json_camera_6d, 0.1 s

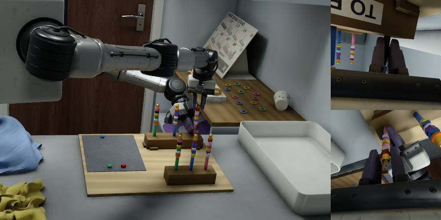R 119 -21 1740, -11 91 39, -99 -9 -6, 19. L 101 69 1789, 37 85 -37, 83 -13 54, 9. Base. Camera 831, 11 -91 -39
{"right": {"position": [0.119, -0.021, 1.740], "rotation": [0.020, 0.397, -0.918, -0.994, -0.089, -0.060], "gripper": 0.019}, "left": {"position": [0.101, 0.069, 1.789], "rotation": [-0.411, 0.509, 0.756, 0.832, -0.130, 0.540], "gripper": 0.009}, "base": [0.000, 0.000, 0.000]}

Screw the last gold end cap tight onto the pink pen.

{"right": {"position": [0.119, -0.021, 1.740], "rotation": [0.507, 0.392, -0.768, -0.855, 0.118, -0.504], "gripper": 0.019}, "left": {"position": [0.101, 0.069, 1.789], "rotation": [-0.411, 0.510, 0.756, 0.832, -0.131, 0.540], "gripper": 0.001}, "base": [0.000, 0.000, 0.000]}
